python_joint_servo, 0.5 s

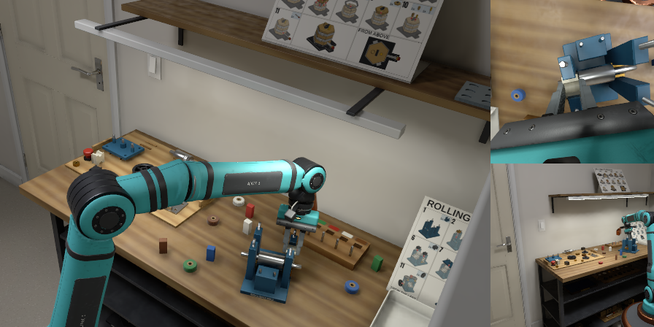R joints 21 8 93 -11 89 -46, 646 -265 118, -23 -12 -97, -45 89 0, 26. Base. Camera -253 -735 1014, 68 51 -53, 64 -77 9
arm.servo_j([0.359, 0.145, 1.625, -0.192, 1.550, -0.801])
arm.gripper.move(0.026)
base.move(0.000, 0.000, 0.000)

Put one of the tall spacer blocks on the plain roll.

arm.servo_j([0.359, 0.149, 1.658, -0.193, 1.511, -0.793])
arm.gripper.move(0.017)
